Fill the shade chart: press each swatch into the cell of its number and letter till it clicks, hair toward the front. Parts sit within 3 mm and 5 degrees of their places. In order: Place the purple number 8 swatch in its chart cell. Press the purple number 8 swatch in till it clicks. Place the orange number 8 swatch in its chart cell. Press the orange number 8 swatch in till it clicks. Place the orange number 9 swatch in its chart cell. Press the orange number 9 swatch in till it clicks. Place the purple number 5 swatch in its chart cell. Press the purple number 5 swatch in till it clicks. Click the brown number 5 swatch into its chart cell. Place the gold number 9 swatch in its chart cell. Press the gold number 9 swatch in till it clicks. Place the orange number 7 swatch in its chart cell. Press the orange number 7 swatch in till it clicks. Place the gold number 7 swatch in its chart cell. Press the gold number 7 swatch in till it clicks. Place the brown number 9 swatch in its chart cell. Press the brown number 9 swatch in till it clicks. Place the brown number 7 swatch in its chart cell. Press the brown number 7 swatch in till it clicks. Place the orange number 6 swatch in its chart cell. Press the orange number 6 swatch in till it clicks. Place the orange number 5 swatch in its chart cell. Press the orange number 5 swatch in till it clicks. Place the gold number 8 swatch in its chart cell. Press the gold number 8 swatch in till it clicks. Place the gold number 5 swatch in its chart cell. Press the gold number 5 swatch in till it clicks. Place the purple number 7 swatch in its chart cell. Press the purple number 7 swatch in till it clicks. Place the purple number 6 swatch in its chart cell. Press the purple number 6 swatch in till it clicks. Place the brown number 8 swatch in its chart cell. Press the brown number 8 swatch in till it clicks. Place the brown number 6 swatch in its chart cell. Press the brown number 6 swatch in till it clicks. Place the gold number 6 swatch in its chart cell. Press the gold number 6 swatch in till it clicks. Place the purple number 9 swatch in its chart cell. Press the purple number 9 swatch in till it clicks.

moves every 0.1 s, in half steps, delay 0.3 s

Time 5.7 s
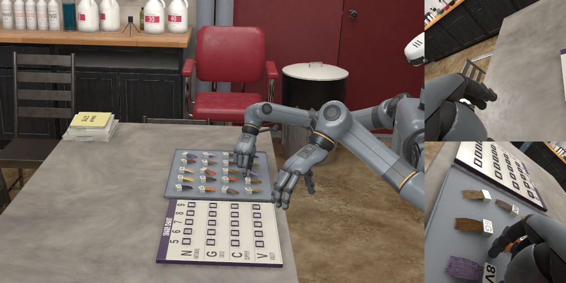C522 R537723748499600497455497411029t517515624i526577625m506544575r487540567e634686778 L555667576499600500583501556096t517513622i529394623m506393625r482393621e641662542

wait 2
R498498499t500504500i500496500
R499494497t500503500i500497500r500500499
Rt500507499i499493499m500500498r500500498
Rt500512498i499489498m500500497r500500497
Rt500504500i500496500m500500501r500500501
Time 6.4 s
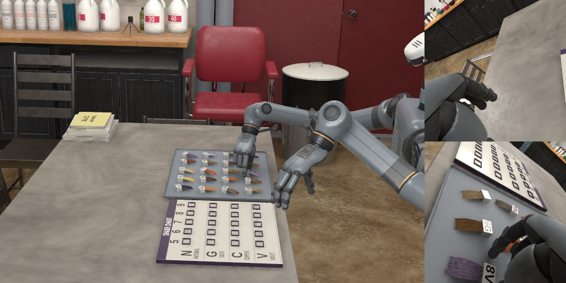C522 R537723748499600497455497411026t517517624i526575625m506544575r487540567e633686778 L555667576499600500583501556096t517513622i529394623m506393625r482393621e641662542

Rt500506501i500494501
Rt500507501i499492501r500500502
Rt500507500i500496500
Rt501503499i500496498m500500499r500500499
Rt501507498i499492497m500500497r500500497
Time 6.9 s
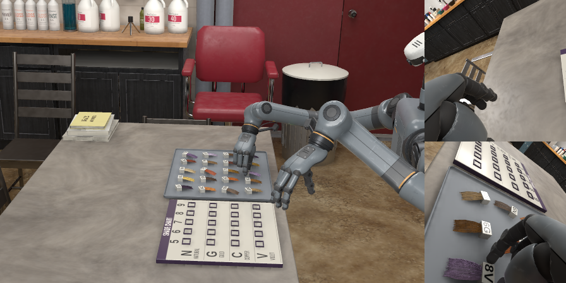C522 R537723748499600497455497411012t517526624i525566625m506544575r487540567e633686778 L555667576499600500583501556096t517513622i529394623m506393625r482393621e641662542

Rt501509497i499488496
Rt501510497i499490497m500500497r500500497
Rt502511497i499489497m500500497r500500497
Rm500500497r500500497
Rm500500497r500500497
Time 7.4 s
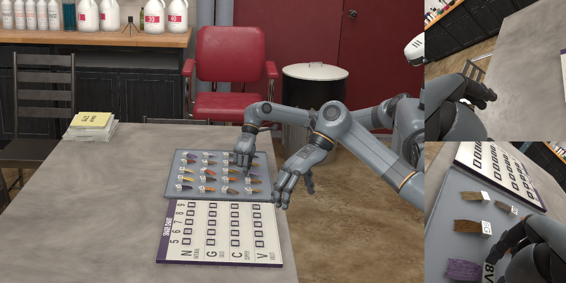C522 R537723748499600497455497411010t516527623i525564624m506544572r487540564e633686778 L555667576499600500583501556096t517513622i529394623m506393625r482393621e641662542

Rm500500497r500500497
hold
Rm500500497r500501497
R500498500
R499484497m500500497
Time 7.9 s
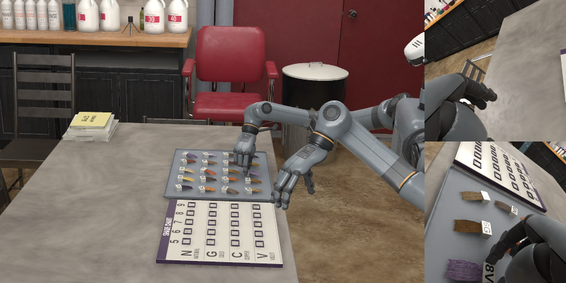C522 R537723748499600497455497411010t516528623i525564625m506544567r487540559e633686778 L555667576499600500583501556096t517513622i529394623m506393625r482393621e641662542

R500470489m500501498r500501499
R502458471
R504452451
R504452427500498500500
R503458408500496500500
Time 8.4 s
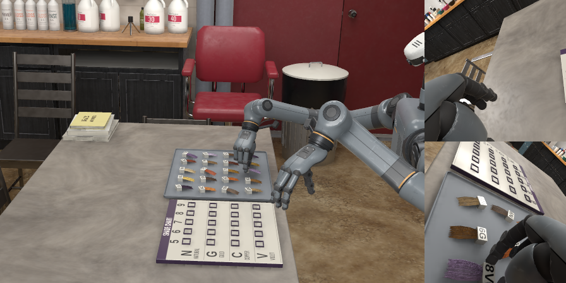C522 R537717745498600497455497411011t516528623i525564625m506545564r487542557e633685778 L555667577499600500583501556096t517513622i529394623m506393625r482393621e641662542

R504466398498496499500
R503472395498496499500
R503480395500496500500
R505486394500496500500
R505490394500494500500
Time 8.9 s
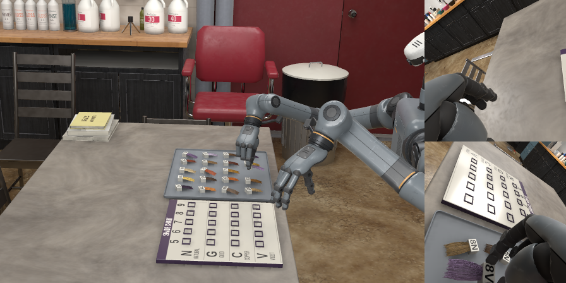C522 R538706720499600497457496410011t516528623i525564625m506545564r487542557e626684773 L555667576499600500583501556096t517513622i529394623m506393625r482393621e641662542

R503492393500494500500
R503494393499494502500
R503498393
R503502393498496499500
R504506398498494499500
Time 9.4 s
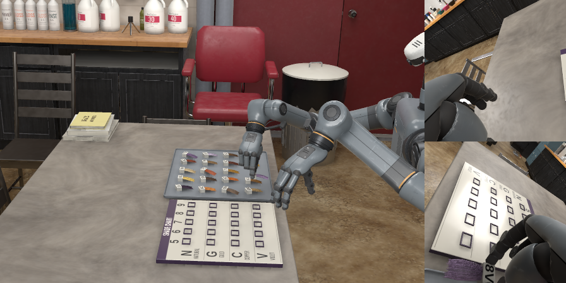C522 R538704691499600497462497408011t516528623i525564625m506545564r487542557e616685762 L555667576499600500583501556096t517513622i529394623m506393625r482393621e641662542

R503510406
R503512418499496502500
R503514437
R501514456500498500500
R500516475500498500500
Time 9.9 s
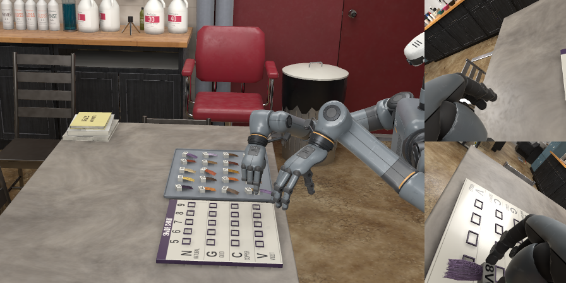C522 R539706662499600497466496406011t516528623i525564625m506545564r487542557e608685747 L555667576499600500583501556096t517513622i529394623m506393625r482393621e641662542

R502512488
R501508496
hold
hold
hold
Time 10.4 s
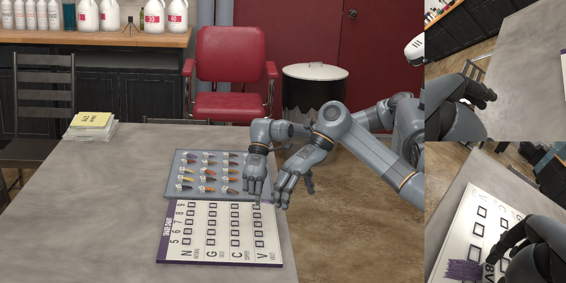C522 R539709657499600497467496406011t516528623i525564625m506545564r487542557e607685742 L555667576499600500583501556096t517513622i529394623m506393625r482393621e641662542

R499528502500502500500t504511498r500501500e506506506
R499552504500506500500
R499550504
R502532501
R502518501
R500510500t501508498i499491498
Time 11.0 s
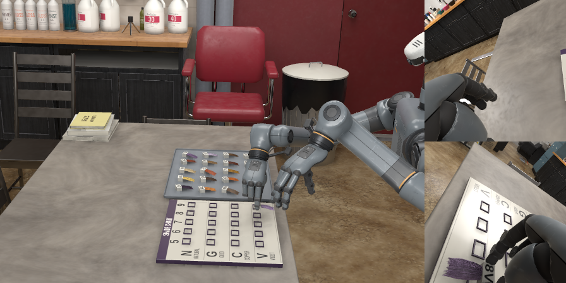C522 R539716658499600497464497407011t518527623i525564625m506545564r486543557e609688743 L555667576499600500583501556096t517513622i529394623m506393625r482393621e641662542

R500508500t500503499i500497499
R500508500t500499500i500501500
R500506500i500502500
R500498500t500498500i500502500
R500480500t500498500i500502500
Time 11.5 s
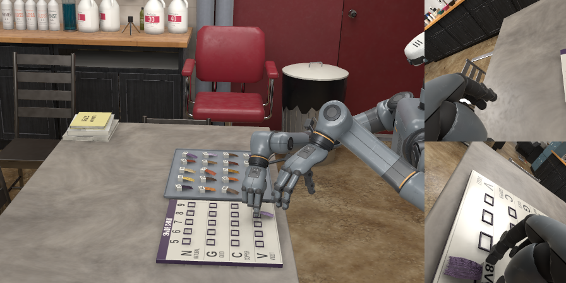C522 R539720658499600496464496407012t517526623i525565625m506545564r486543557e609689743 L555667576499600500583501556096t517513622i529394623m506393625r482393621e641662542

R499468496t500494500i500506500m500500502r500499501
R491478476i501506500m500499505r500499505
R485494459m500500506r500497507
R486506468m500500506r500498507
R493510485i500501500m500500506r500499505
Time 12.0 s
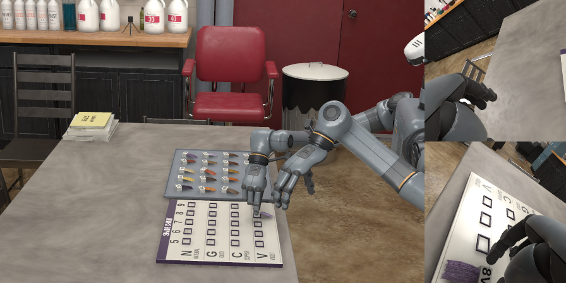C522 R539716657499600497464496407019t517522624i526570625m506545565r486542557e608687741 L555667577499600500583501556096t517513622i529394623m506393625r482393621e641662542

R497516497r500500503
R500522500t499501500m500499503
R498532499r500500501
R496538499m500500501
R497540501t500503500
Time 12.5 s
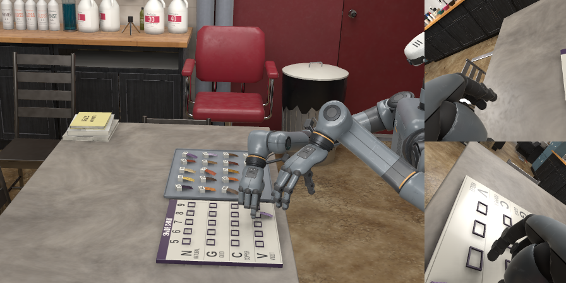C522 R536717651499600497465497407024t517518623i526573625m506544574r487540566e606686736 L555667577499600500583501556096t517513622i529394623m506393625r482393621e641662542

hold
Rt500504501
Rt500504501
Rt500505501
R497542503
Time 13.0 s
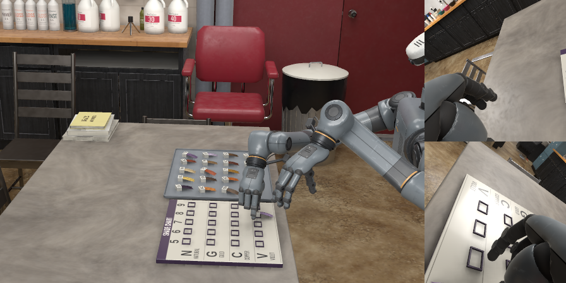C522 R536717651499600498464498407025t517517623i526573625m506544575r487540566e606685735 L555667577499600500583501556096t517513622i529394623m506393625r482393621e641662542

R497546503t500506500
R497548503
R497550503
Rt500506500
hold
Rt500507501
hold
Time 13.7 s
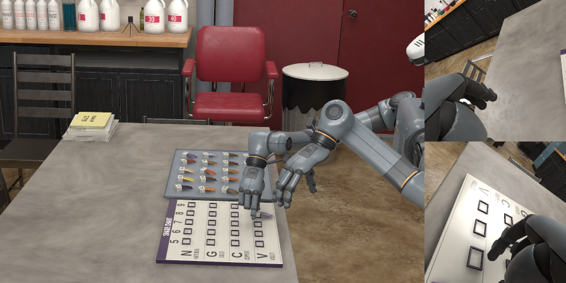C522 R536717651499600499464499407024t517518623i526573625m506544575r487540566e605685735 L556667577499600500583501556096t517513622i529394623m506393625r482393621e641662542

R497548503
R497532503t501508500
R499514504
R499492502
R501470503
R504456512t500500499
R511458523t499496499
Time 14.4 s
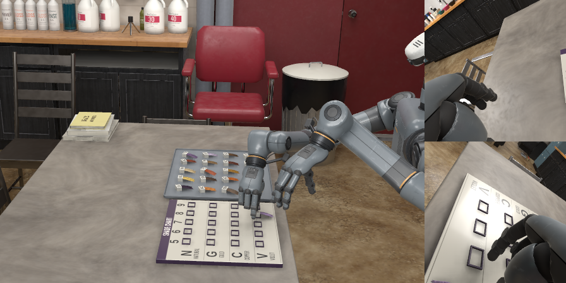C522 R536716651500600499464499407019t517523624i526573625m506544575r487540566e605685736 L554667576499600500583501556096t517513622i529394623m506393625r482393621e641662542

R510470527499496502500t499495500
R507480523500492500500t499496500
R505488515498490499500
R505494510500490500500
R502498505500492500500t500499500
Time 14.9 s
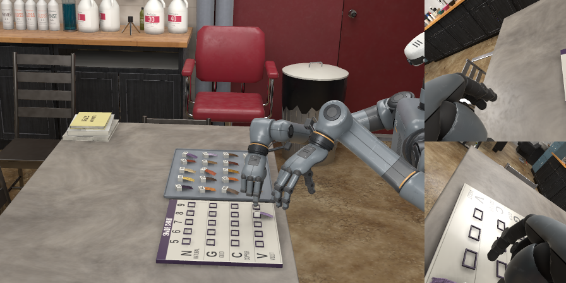C522 R538706656499600497468496405022t517521624i526573625m506544575r487540566e606683741 L555667576499600500583501556096t517513622i529394623m506393625r482393621e641662542

hold
R500502500
hold
hold
hold
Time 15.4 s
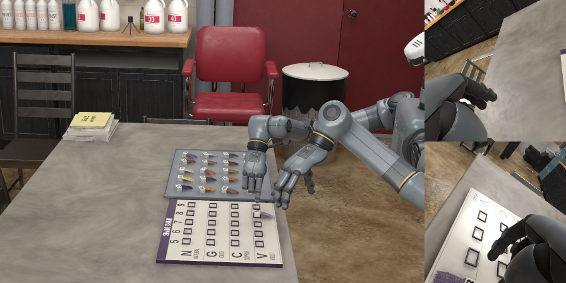C522 R539706657499600496472496404023t516520624i526573625m506544575r487540566e606683742 L555667576499600500583501556096t517513622i529394623m506393625r482393621e641662542

R502522501485502501500
R501542503472504501500
R501548504478502501500
R499544502
R501536498
R501526498t501503500i500498500
R500518500t500509500i499492500
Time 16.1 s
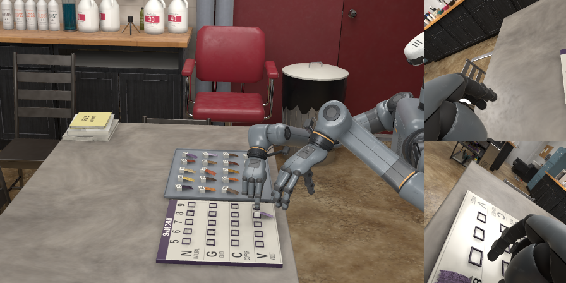C522 R539714657498598483471483406023t516519624i526573625m506544575r487540566e611691744 L555667577499600500583501556096t517513622i529394623m506393625r482393621e641662542

R500512500t500512500i499489500
Rt500511500i499489500
Rt500503499i500499499m500500499
Rt501506498i500496498m500500497r500500498
R500504500t501510496i499492496r500500497
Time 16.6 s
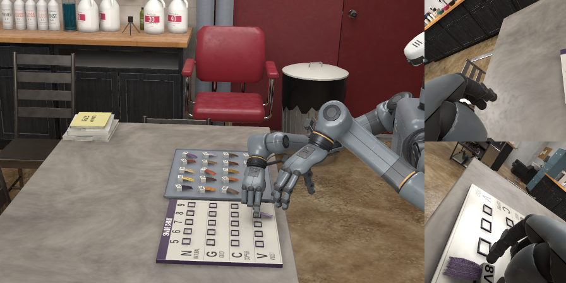C522 R539719657498598483471483406012t516526624i525565625m506544575r487540566e612693744 L555667577499600500583501556096t517513622i529394623m506393625r482393621e641662542

Rm500500497
Rt501512497i499491497m500500497r500500497
R500498500i499491498m500500497r500500497
R500488500m500500497
R500476500502500501500t502511498m500500497r500500497
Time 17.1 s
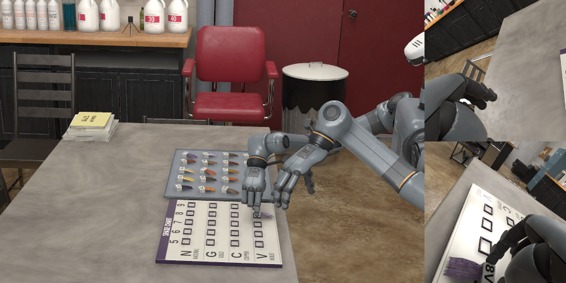C522 R539720657498599483471483406011t516527623i525564624m506544571r487540563e612693744 L555667577499600500583501556096t517513622i529394623m506393625r482393621e641662542

R500468500508502501500
R501466498513504498500t503510498i499489497m500500497r500501497
R501474498518504498500
R499484497518504498500m500500497r500501498
hold
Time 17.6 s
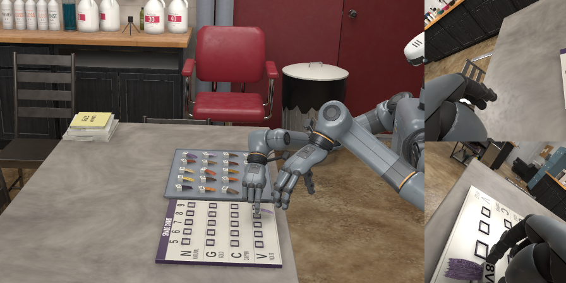C522 R539714657498599488470488405010t516528623i525565625m506544567r487540559e610690744 L555667576499600500583501556096t517513622i529394623m506393625r482393621e641662542

hold
R499500502502500501500m500501499r500501499
hold
R500502500
R502516501500502500500
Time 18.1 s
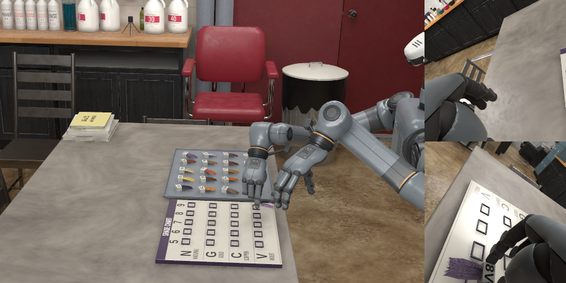C522 R539712657499600497468497405010t516528623i525564625m506544564r487542557e607686742 L555667576499600500583501556096t517513622i529394623m506393625r482393621e641662542

R501532503498504499500
R501534503
R502528501500502500500
R500518500
R500512500t502508498i499492497
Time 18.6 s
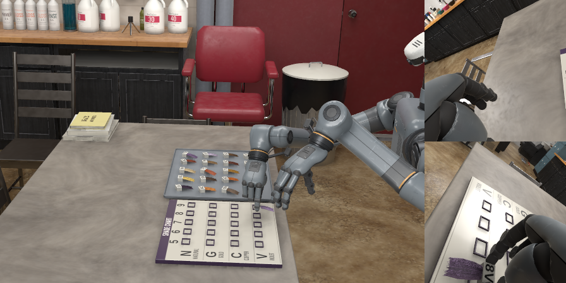C522 R539716658499600496466496406010t516528623i525564625m506545563r486542556e609689742 L555667576499600500583501556096t517513622i529394623m506393625r482393621e641662542

R500508500t501503499i500497499
Rt500499500i500501500
R500500500i500502500
R500494500t500499500i500502500
R500482500t500498500i500503500
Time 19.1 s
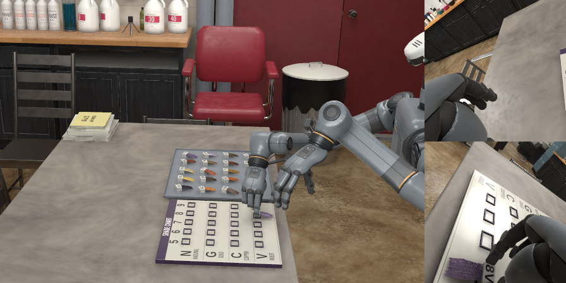C522 R539720658499600497466496406012t516527623i525565624m506545563r486542556e610690742 L555667577499600500583501556096t517513622i529394623m506393625r482393621e641662542

R499472496t501494500i501506500m500500502r500499502
R491480476m500499506r500499505
R484494456m500498507r500499505
R485506463i500502500m500499507r500499506
R493510483m500500506r500499505
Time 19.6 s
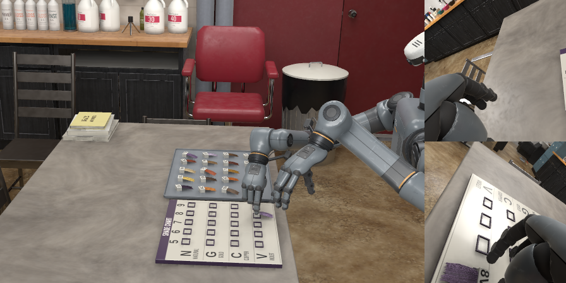C522 R538716656499600497466496406020t516521623i526571624m506545565r487541558e608688740 L555667577499600500583501556096t517513622i529394623m506393625r482393621e641662542

R499516497r500499504
R500520500r500500503
R498530499m500500501
R498536499t500499501
R497536501
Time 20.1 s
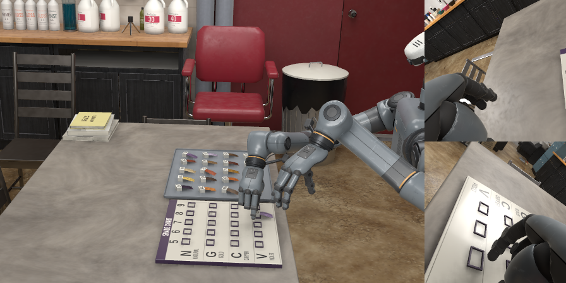C522 R536717650499600497466497406022t517520623i526573625m506544574r487540566e606686735 L555667577499600500583501556096t517513622i529394623m506393625r482393621e641662542

hold
hold
R499522504t501501501e504508512
R501506504
R501486504t501501501
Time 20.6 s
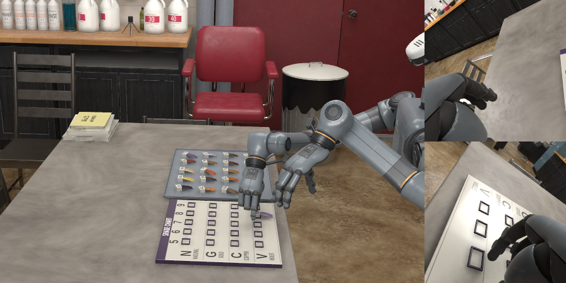C522 R536717650499600498466498406023t517519623i526573625m506544574r487540567e606686734 L555667577499600500583501556096t517513622i529394623m506393625r482393621e641662542

R502464505
R510450518
R517450536
R526456558
R532460573
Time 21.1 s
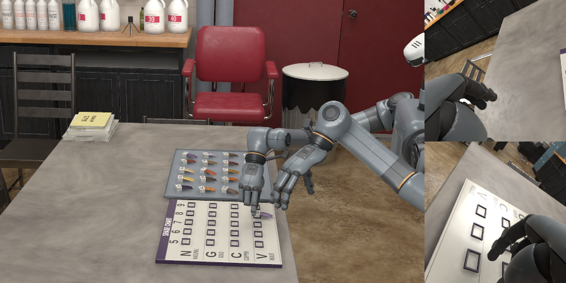C522 R537711652499600497466497406022t517520624i526573625m506544574r487540567e605684738 L555667576499600500583501556096t517513622i529394623m506393625r482393621e641662542

R537464583t499499499
R541466589501498498500
R542470591
R540472590
R540472590
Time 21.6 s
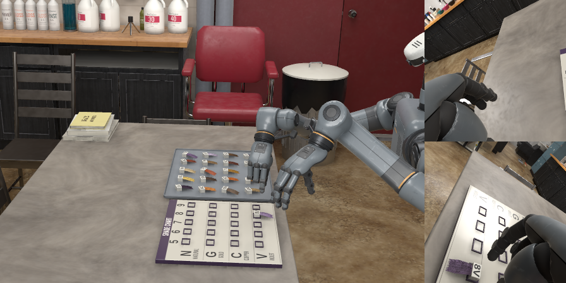C522 R547699674498600496466496406022t517519623i526573625m506544574r487540567e612685755 L555667576499600500583501556096t517513622i529394623m506393625r482393621e641662542

R542472593
R542474593501498498500
R542476593
R540478592
R540480592
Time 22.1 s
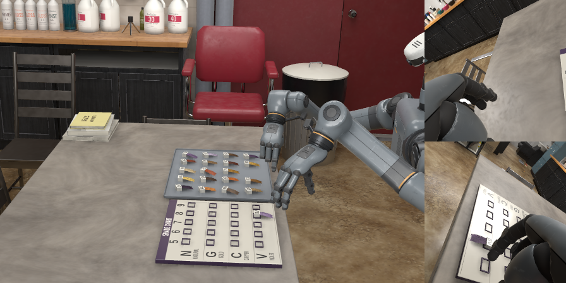C522 R558692699498600497466496406023t516519623i526573625m506544574r487540567e625685772 L555667576499600500583501556096t517513622i529394623m506393625r482393621e641662542

R542480593501498498500
R541480595
R541480595
R541482595
R541486595
